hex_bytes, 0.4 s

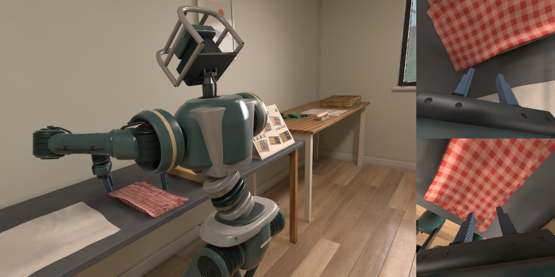R -220 462 1072, 1 100 4, -9 -4 99, 43. L -464 462 1091, 6 99 15, 20 14 -97, 44. Base. Camera 1336, -2 25 97, 100 8 0

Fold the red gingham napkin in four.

7DE9C183286285C4D29AF8E18D78207887EB52499C800800800
